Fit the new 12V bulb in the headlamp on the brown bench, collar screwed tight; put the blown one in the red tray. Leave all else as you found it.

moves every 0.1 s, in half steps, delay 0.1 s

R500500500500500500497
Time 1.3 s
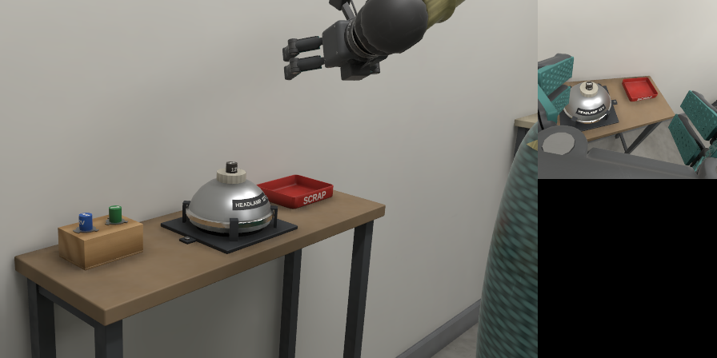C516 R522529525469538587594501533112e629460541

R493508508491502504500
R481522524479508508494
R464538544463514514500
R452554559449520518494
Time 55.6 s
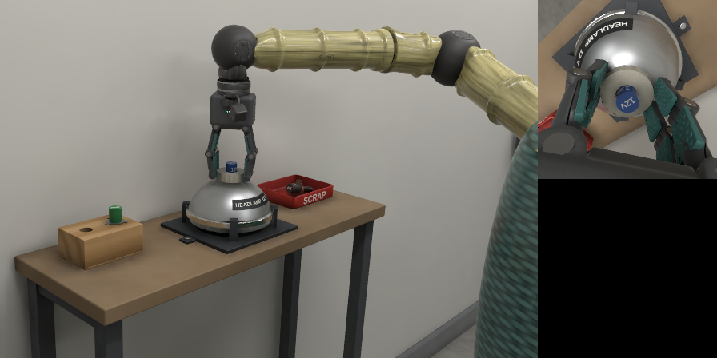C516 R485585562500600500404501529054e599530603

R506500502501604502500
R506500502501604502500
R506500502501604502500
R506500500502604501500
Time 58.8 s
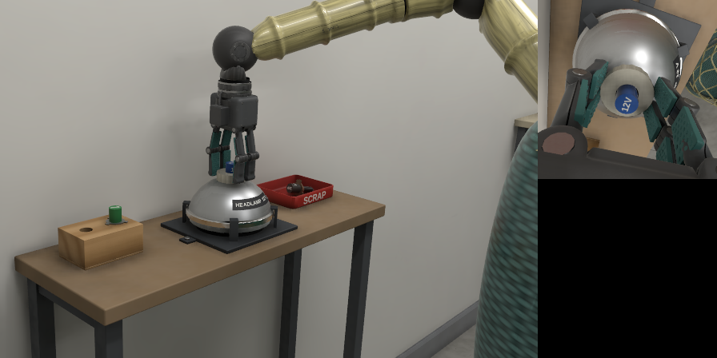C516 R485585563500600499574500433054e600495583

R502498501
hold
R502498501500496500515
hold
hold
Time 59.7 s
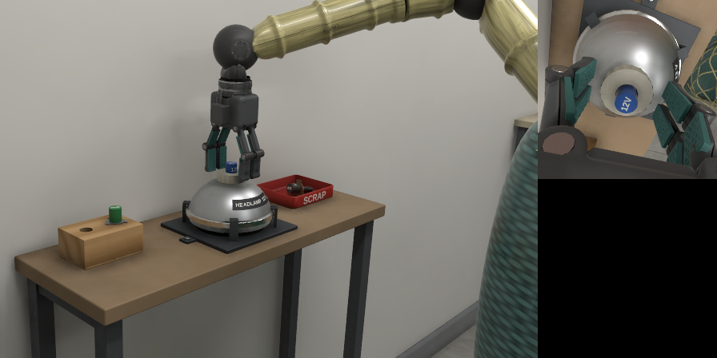C516 R485583563500600499576500435076e601495583

R513434491509486513500
R524430488514476525507
R537442486523464536500
R543460481529456542505
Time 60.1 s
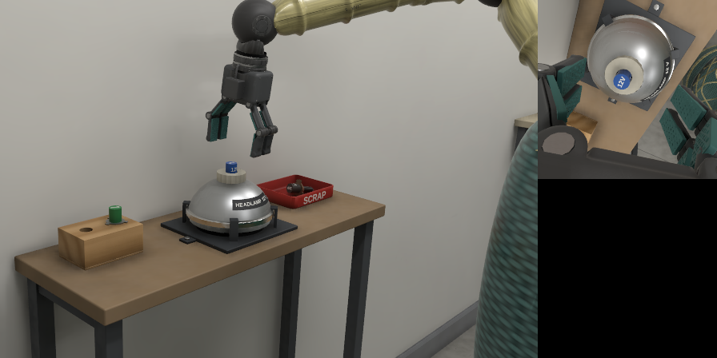C516 R490569561481598509584521450094e616487582

R544466477534456541500e613476506
R546466478538458540506e606478500
R546466478543460538500e600476492
R544466477546462536504
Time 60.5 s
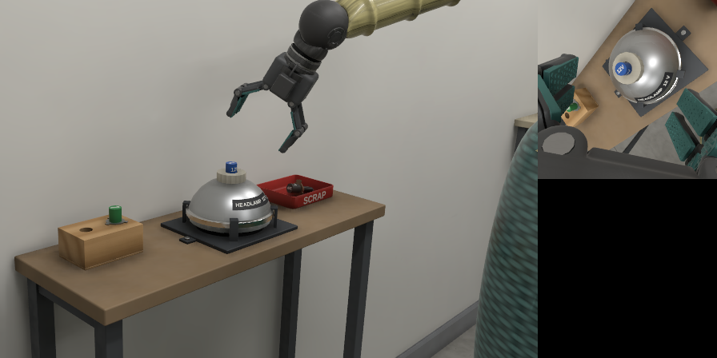C516 R500562556447581525582556490106e640481582

R540468478545468532500
R534472483540474526500
R524480488530482519500
R514488494519490512500
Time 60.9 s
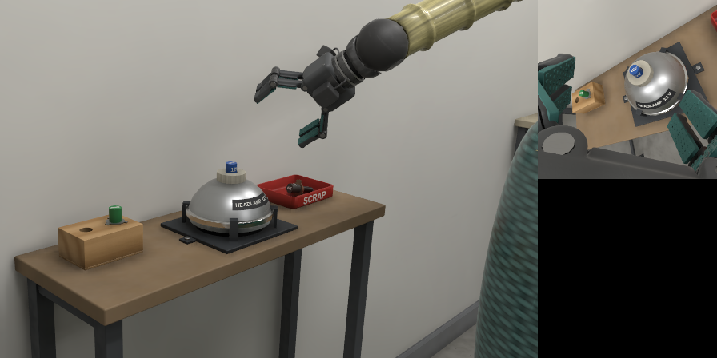C516 R508556552426559533567570525110e653480580

R505494497
R501498498502500501500
R498500499
hold
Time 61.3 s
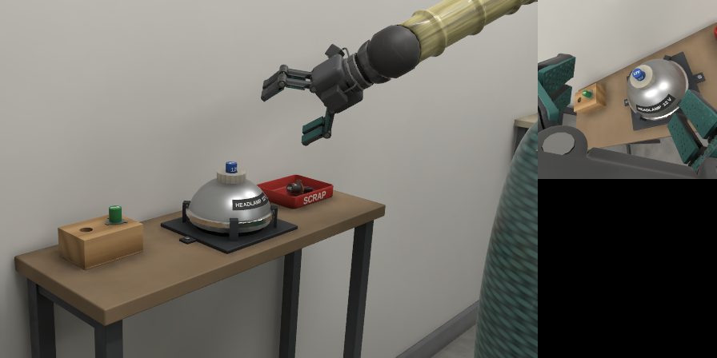C516 R509555552425556534565570529110e654480580

hold
hold
hold
hold
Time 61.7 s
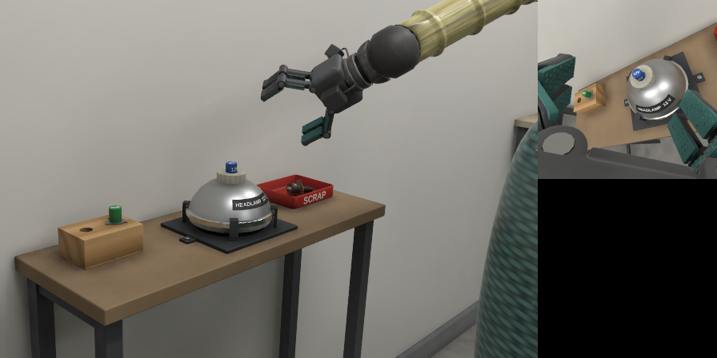C516 R509555552425556534565570529110e654480580

hold
hold
hold
hold
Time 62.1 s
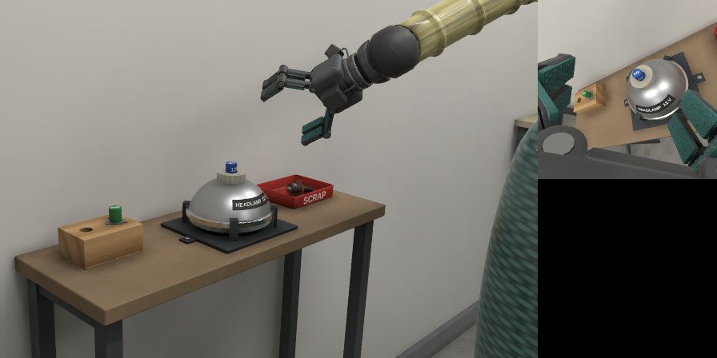C516 R509555552425556534565570529110e654480580

done
